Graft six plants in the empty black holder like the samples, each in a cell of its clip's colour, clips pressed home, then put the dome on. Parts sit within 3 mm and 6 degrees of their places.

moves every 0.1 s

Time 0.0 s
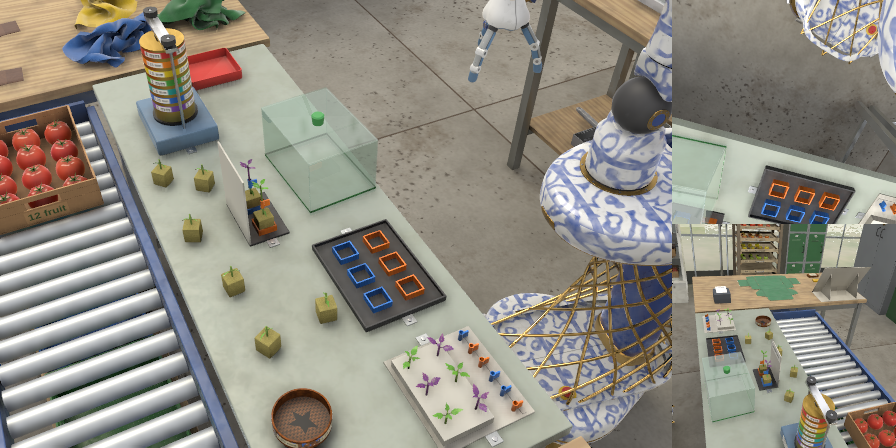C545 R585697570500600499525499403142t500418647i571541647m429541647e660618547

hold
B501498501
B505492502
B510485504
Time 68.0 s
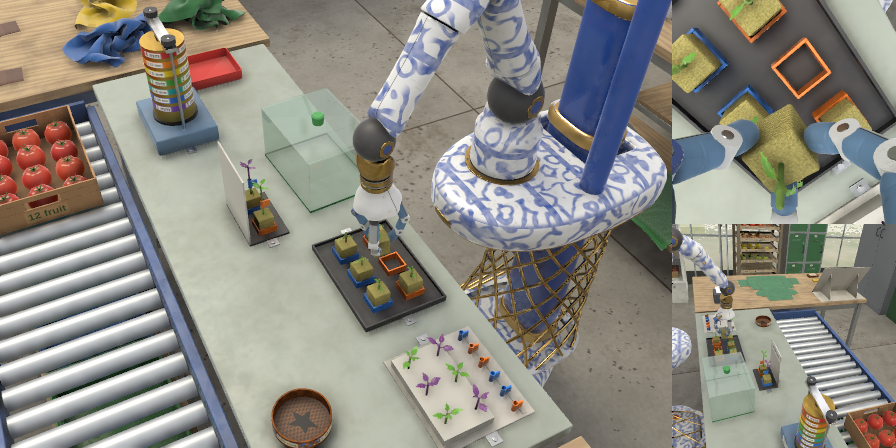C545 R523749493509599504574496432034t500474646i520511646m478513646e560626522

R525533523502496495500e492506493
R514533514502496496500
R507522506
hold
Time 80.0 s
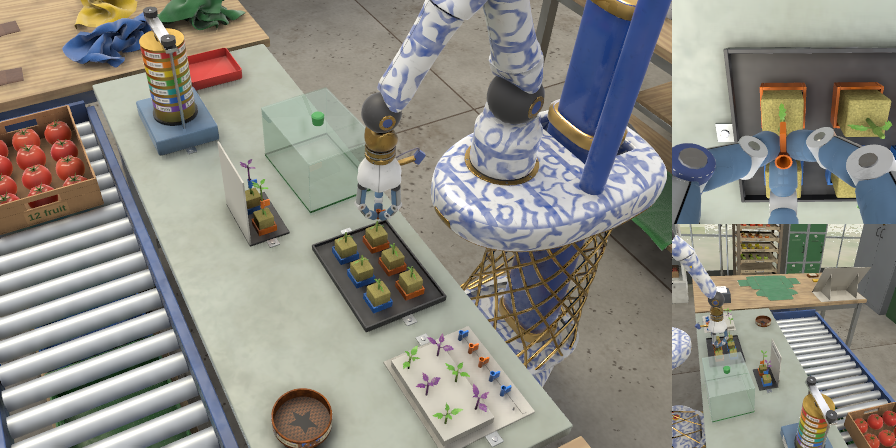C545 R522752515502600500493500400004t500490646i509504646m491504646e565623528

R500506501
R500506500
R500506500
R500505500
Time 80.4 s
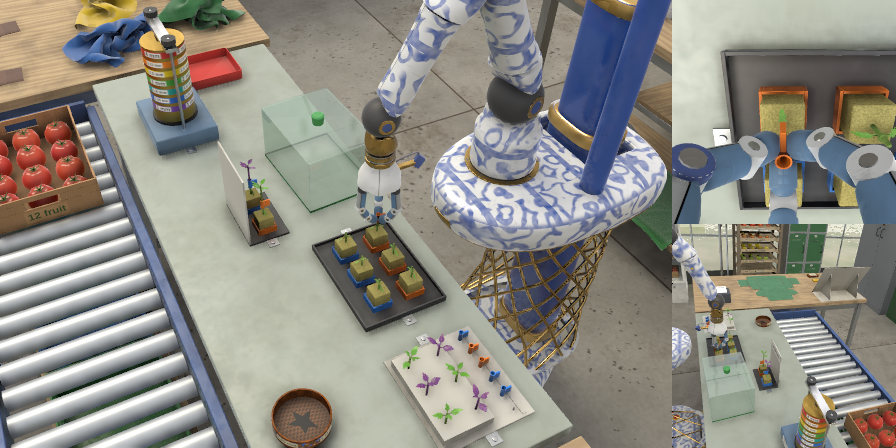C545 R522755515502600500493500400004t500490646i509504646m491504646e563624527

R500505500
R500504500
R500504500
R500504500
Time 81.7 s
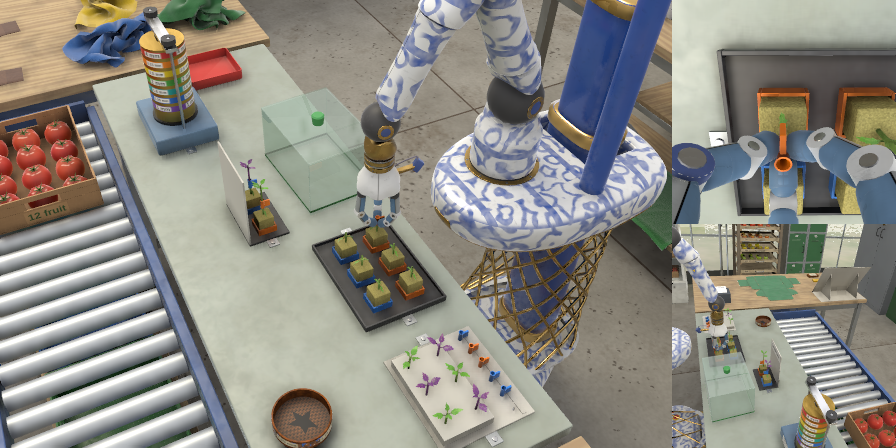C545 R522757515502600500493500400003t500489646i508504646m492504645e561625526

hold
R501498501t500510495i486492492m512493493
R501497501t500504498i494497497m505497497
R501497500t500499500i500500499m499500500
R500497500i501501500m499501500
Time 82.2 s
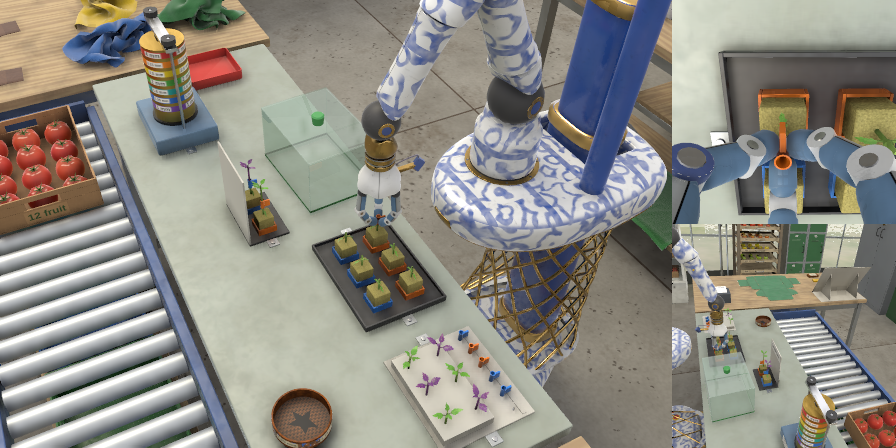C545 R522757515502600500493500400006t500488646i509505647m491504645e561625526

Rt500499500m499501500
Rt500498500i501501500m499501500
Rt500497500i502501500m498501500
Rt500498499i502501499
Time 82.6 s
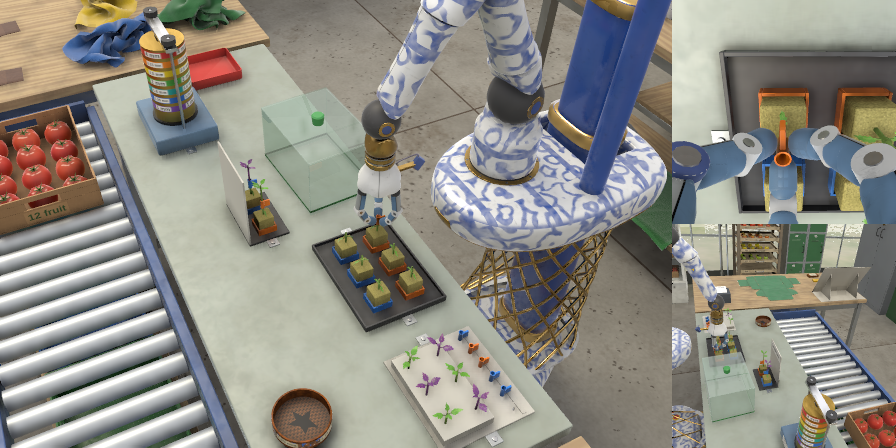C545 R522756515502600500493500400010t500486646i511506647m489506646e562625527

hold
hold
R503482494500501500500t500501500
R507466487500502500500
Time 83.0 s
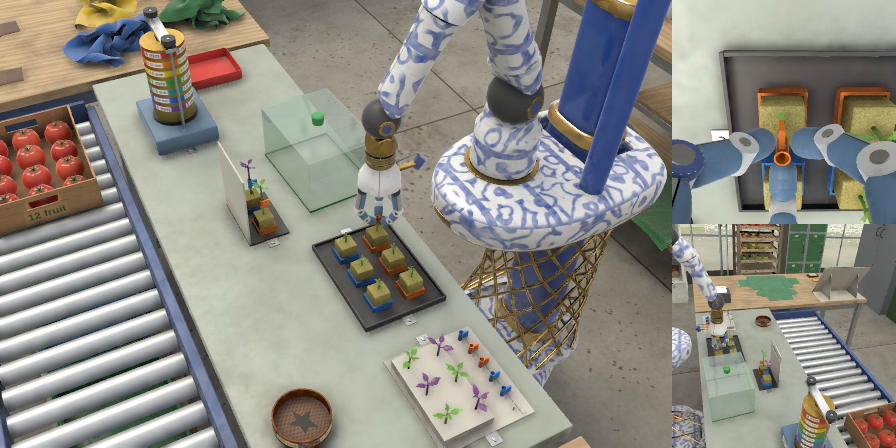C545 R522754514502600500493500400012t500485646i512507646m488506646e564624528

R515464475500503500500i501501500
R521472463500503500500t500499501i501501501m499501501
R525480455500503500500
R526485453500504500500m498502501
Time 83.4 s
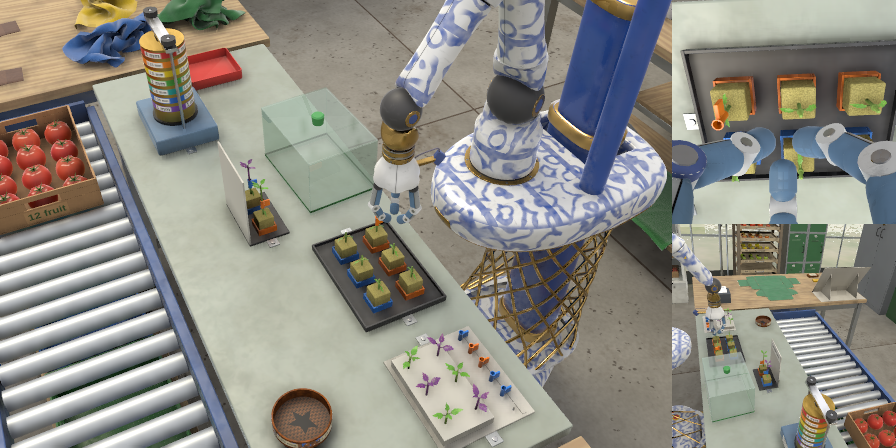C545 R530741500501600500489500401014t500485646i514507646m487507646e576620532

R527489452500504499500
R527492451499503499500
R528496451499503500500
R528498451499504500500
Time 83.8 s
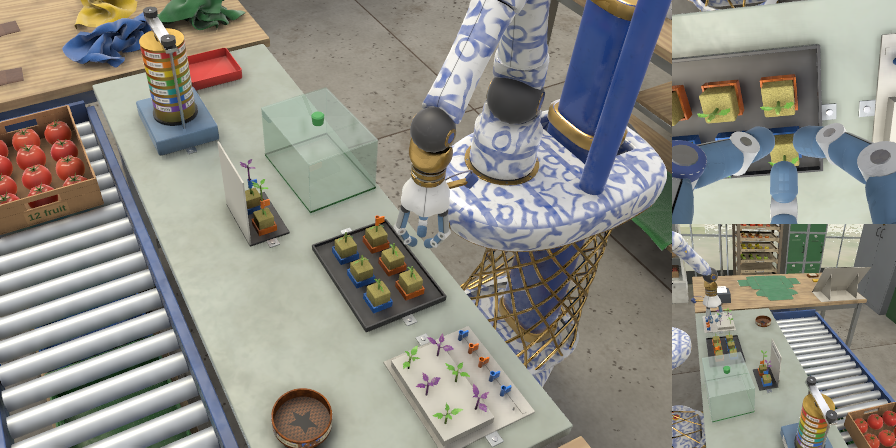C545 R541737480501600500483500401015t500484647i514508647m486508647e578621527

R528500451499504500500
R528503451499503500500
R528505452499503500500
R527507452499504499500
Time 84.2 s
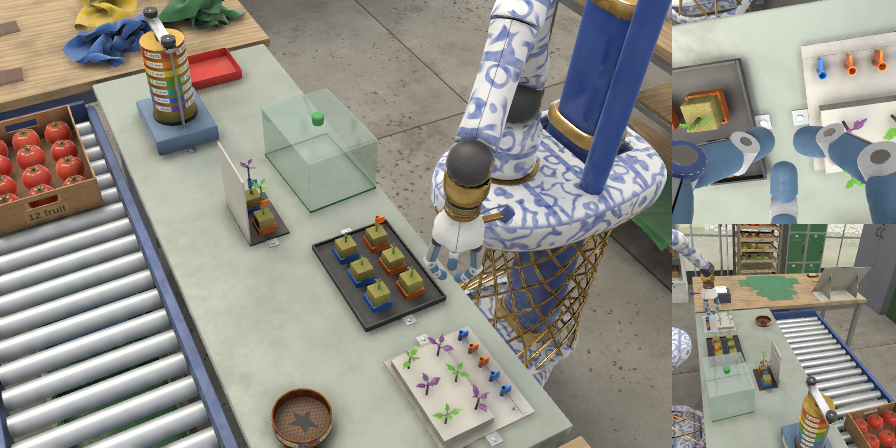C545 R553738459500600500478500402015t500484647i514508647m486508647e578624515

R526510453499504500500
R526514453499503500500
R526517454499503500500
R525521455499504500500
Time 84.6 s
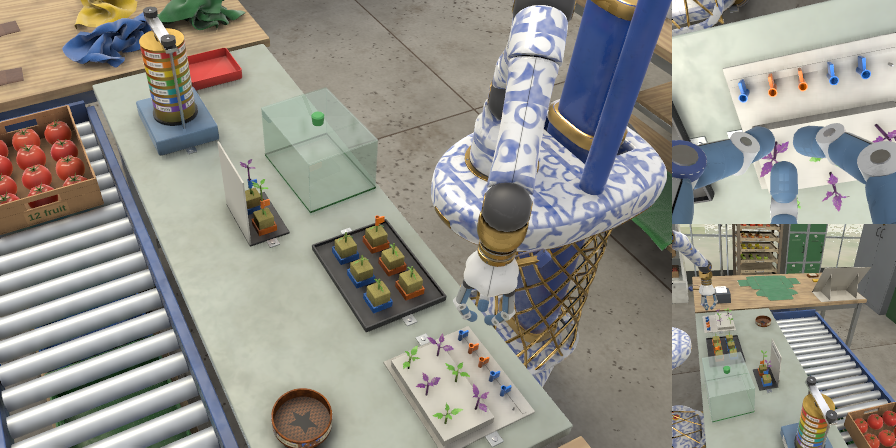C545 R564743439500600500473501404015t500484647i514508647m486508647e580631501

R523527458499504500500e511527462
R520532463499503500500
R515534473499503500500
R508532484499503500500
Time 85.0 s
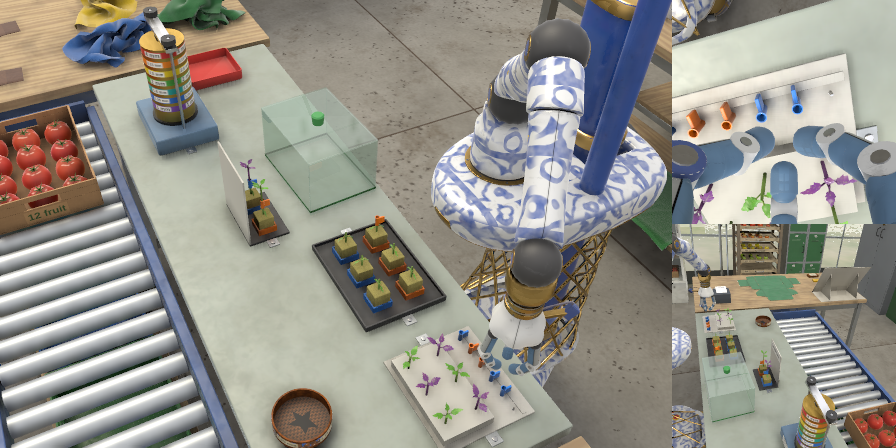C545 R573756423500600501468501405015t500484647i514508647m486508647e584643485

R503520494499502500500
R500508499
hold
R499500500
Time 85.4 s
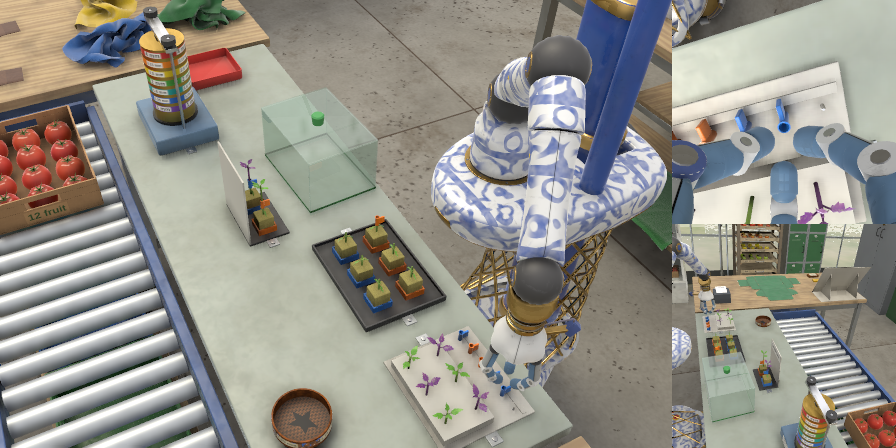C545 R573761422500600500466500406015t500484647i514508647m486508647e584646482

R500501500
R500509501
R499517501
R499520501
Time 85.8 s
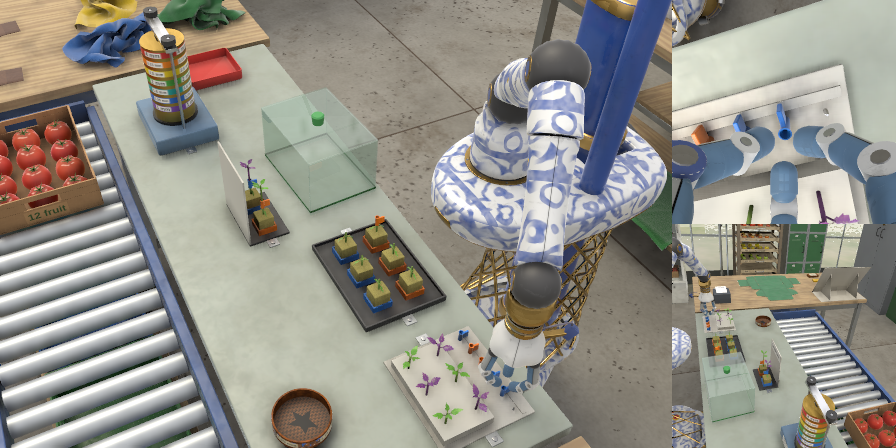C545 R573765422500600500466500406015t500484647i514508647m486508647e584648481

R500519501
R500514501
R500510500
R500505500
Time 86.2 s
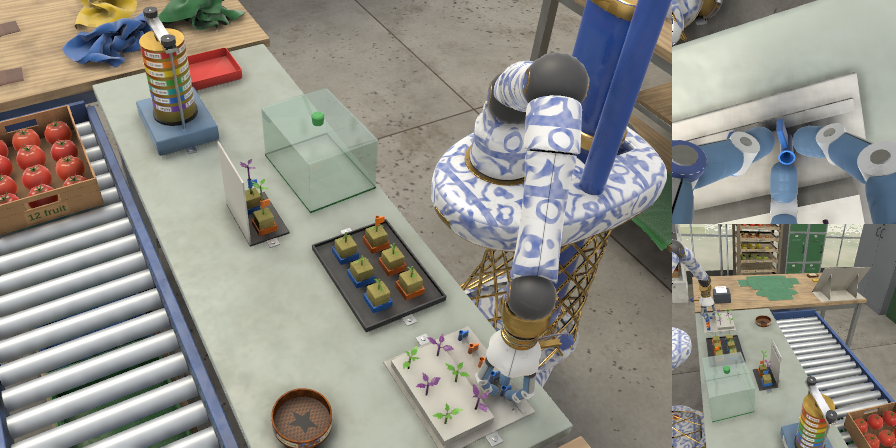C545 R573771422500600500466500406015t500484647i514508647m486508647e583652478

hold
hold
Rt500503500i497499500m503498500
Rt500505500i495498500m504497500
R500500500t500505500i495497500m505497500
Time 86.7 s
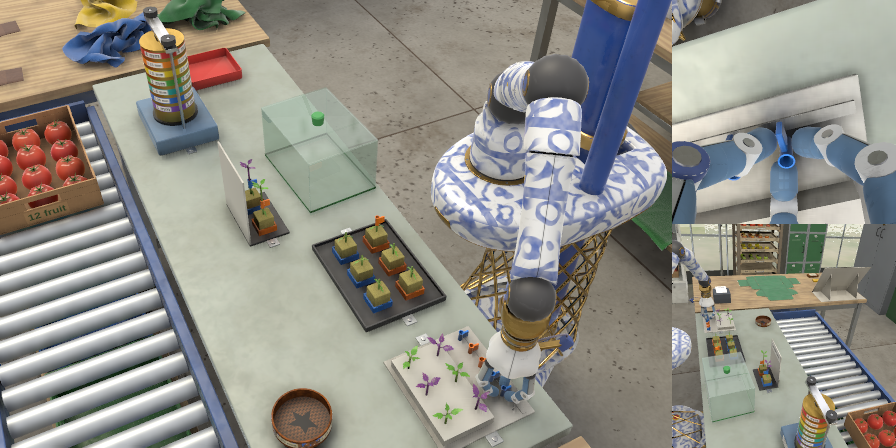C545 R573772422500600500466500406011t500487647i512507647m488507647e583652478

Rt500505500i495497500m505497500
Rt500501500i499499500m505497500
Rt500503498i495497497m504498497
Rt500508495i489493492m510494493
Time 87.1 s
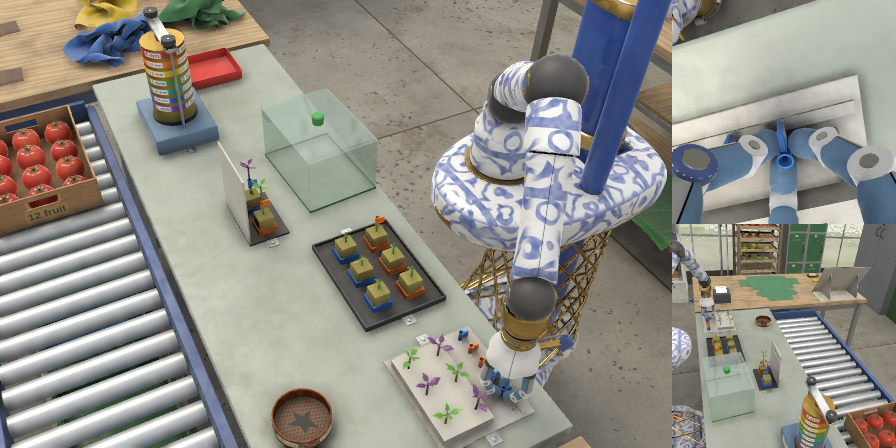C545 R573772422500600500466500406006t500489647i510506648m491505648e583652478

Rt500512493i484491489m514492490
Rt500511494i485491490m514493491
hold
Ri485491491
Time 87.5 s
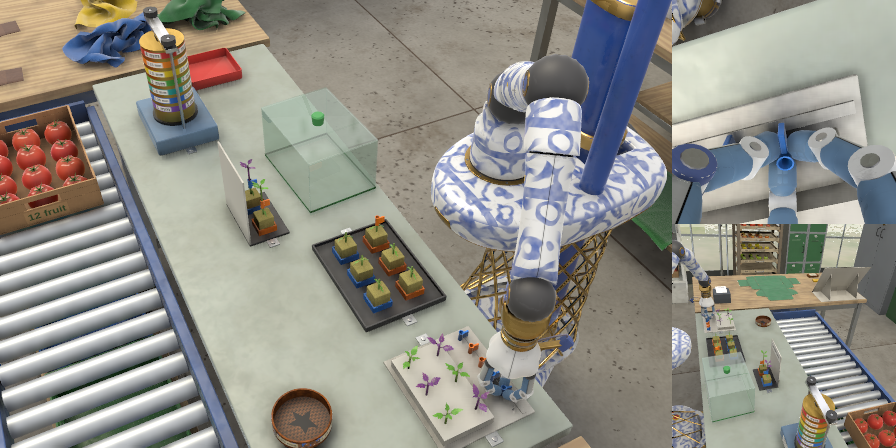C545 R573772422500600500466500406004t500490646i509505646m491504646e583652478

Rm514494491
Rt500511494i484491490m515493491
R500498500i484490490
R500493500t500512494i483490489
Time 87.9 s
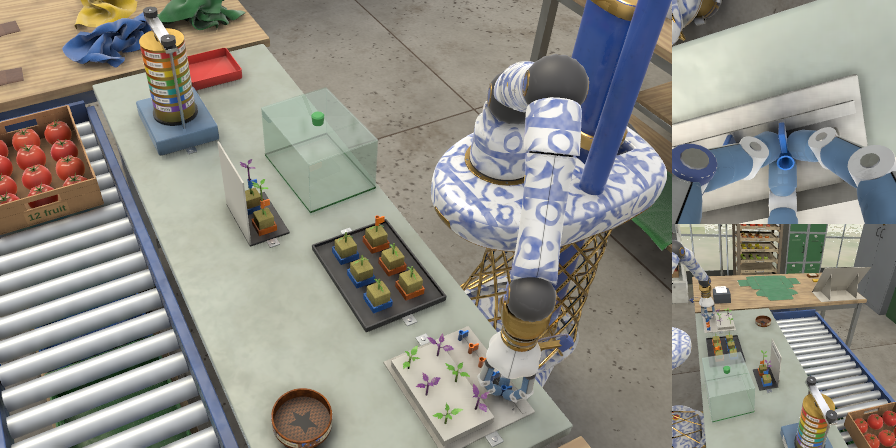C545 R573772422500600500466500406003t500491646i509505647m492504646e583652478

R499486501m515493491
R494478507
R488473514500499500500
R479472526500498500500
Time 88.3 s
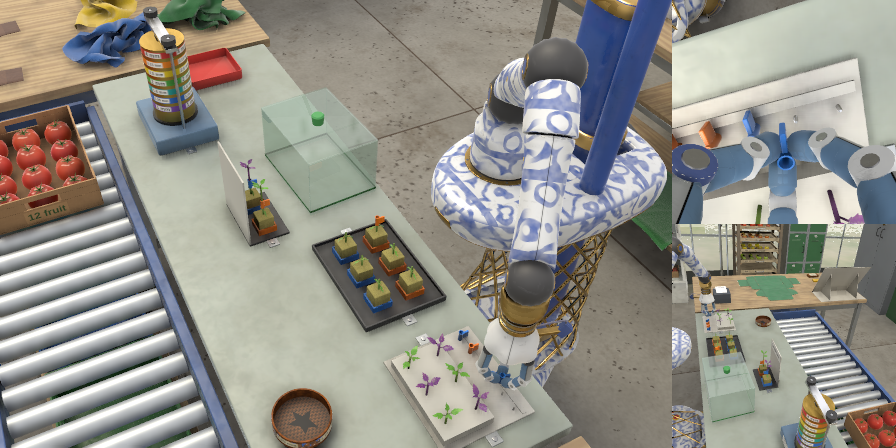C545 R571763425500600500467500406003t500491646i509506646m491504646e582646483

R471474535500498500500
R466479541501498500500
R464483543501498500500
R464486544501498500500i484489489m516494491
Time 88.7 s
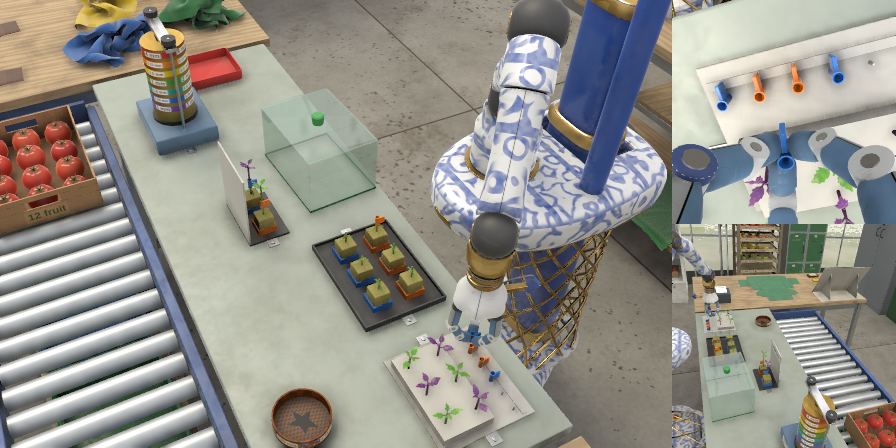C545 R558754441500600499470499405003t500491646i509506646m491504646e576635496

R463488545501498500500
R463491544501498500500
R463493544501498500500
R464494544
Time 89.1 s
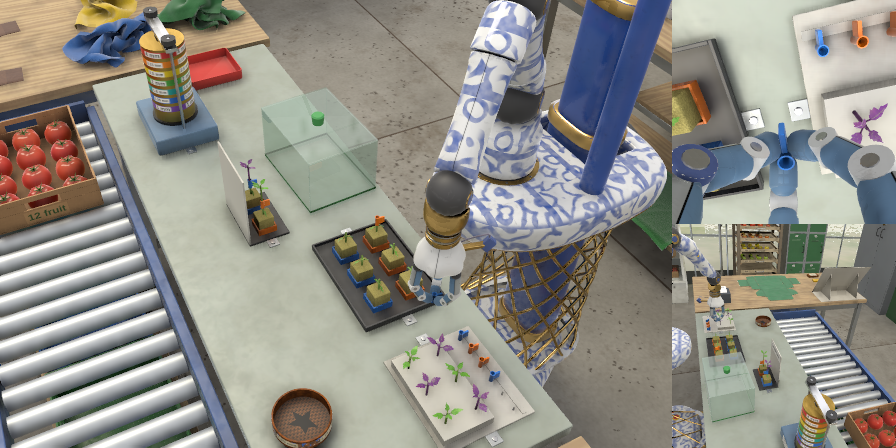C545 R542750460500600499473499404003t500491646i509505647m492504646e571629508

R464495545501498501500
R463496545
R463497545501498500500
R463499545501498500500
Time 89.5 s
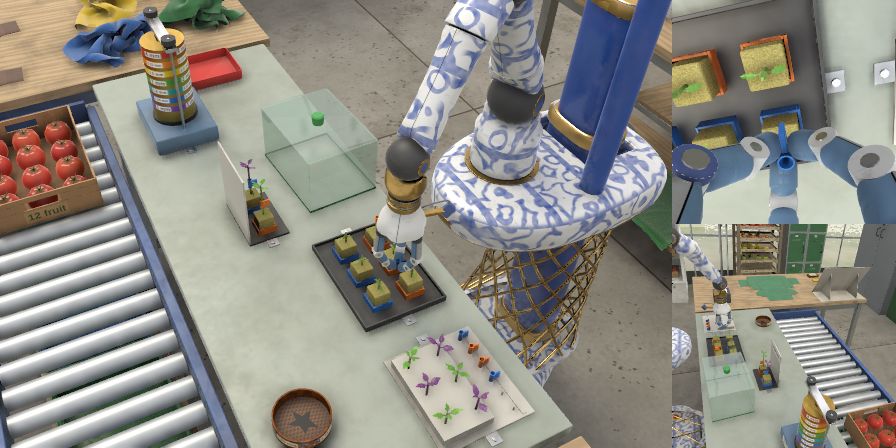C545 R527748479500600499475499403003t500491646i509505647m492504646e566626518

R463500545e489499513
R463500546501498501500e488500511
R464501544
R468504539501498500500
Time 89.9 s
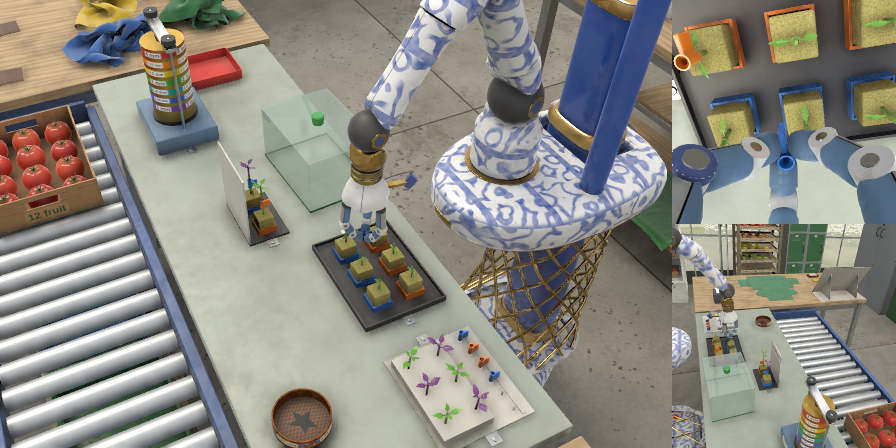C545 R512749498500600500478500403003t500491646i509505647m492504646e560626524

R474506532
R486504518
R495501506500499501500
R500500500
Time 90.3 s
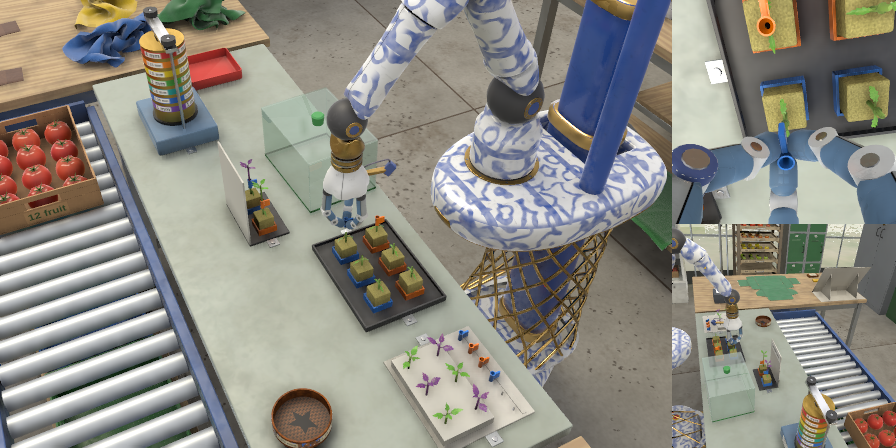C545 R505750507500600500479500402003t500491646i509505647m492504646e555627526

hold
hold
hold
R500501500500501499500
R501503500500502498500
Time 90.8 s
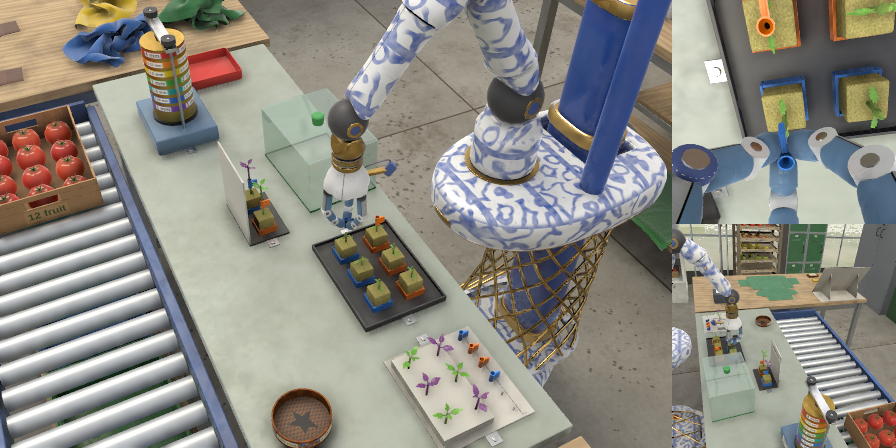C545 R505750507500600500479500402003t500491646i509505647m492504646e555627526

R501505501500502498500
R501506501
R500506500500501500500
R500506500
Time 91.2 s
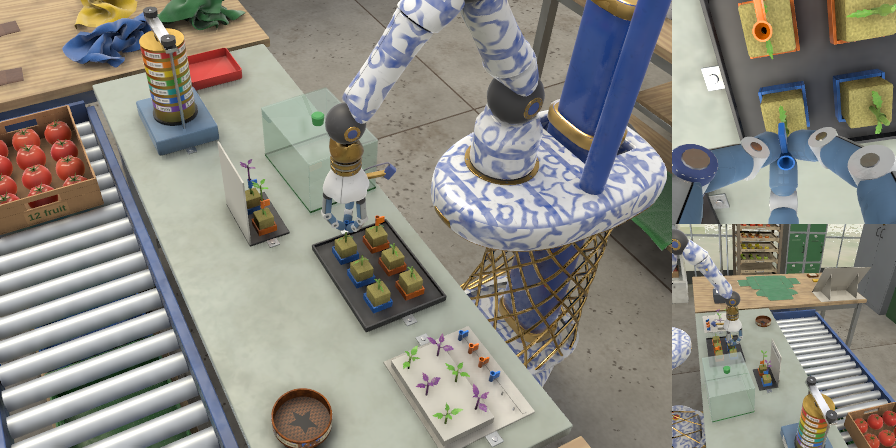C545 R505753507502600500477500403003t500491646i509505647m492504646e553628525

R500506500
R500506500t501511494i483490489m516495491
R500506500
R500505500
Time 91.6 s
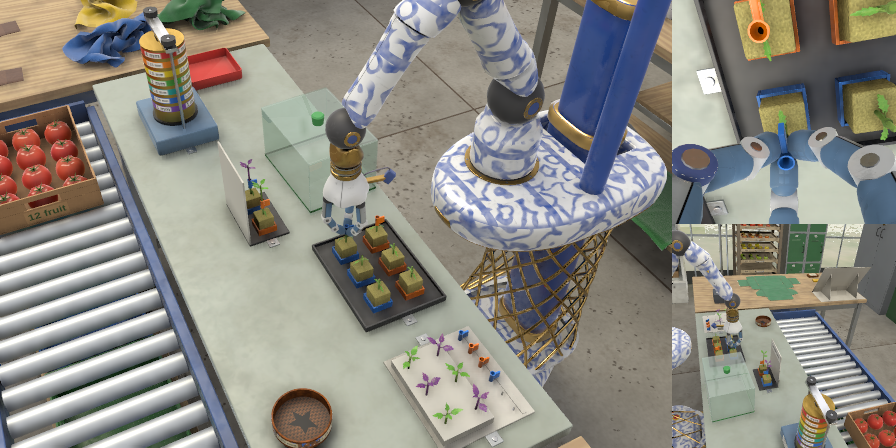C545 R505755507502600500477500403003t500491646i509505647m492505646e552630524

R500504500
R500503500
R500504500
R500505500
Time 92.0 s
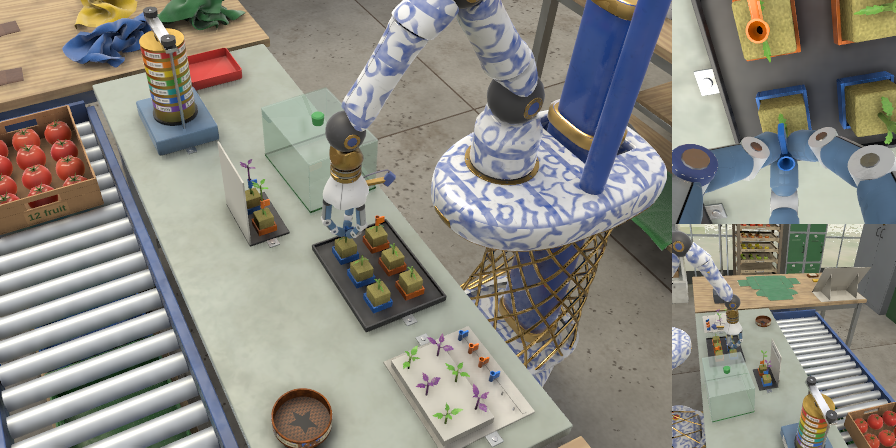C545 R505757507502600500477500403003t500491646i509505646m492505646e551630524

R501506500
R501507500
R501508500
R501509500
